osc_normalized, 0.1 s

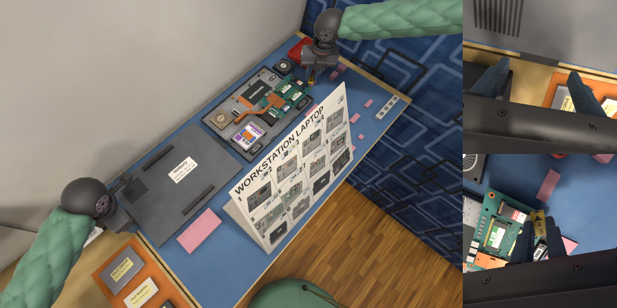R 660 -651 75, 0 -1 -100, -76 -65 0, 17. L 730 115 67, 0 0 -100, -100 0 0, 80. Base. Camera 401 -6 793, 31 -29 -90, -71 -70 -2

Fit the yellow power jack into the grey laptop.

[0.076, 0.032, -0.002, 0.001, 0.004, -0.114, 1.00, 0.000, 0.000, 0.000, 0.000, 0.000, 0.000, -0.46, 0.000, 0.000, 0.000]
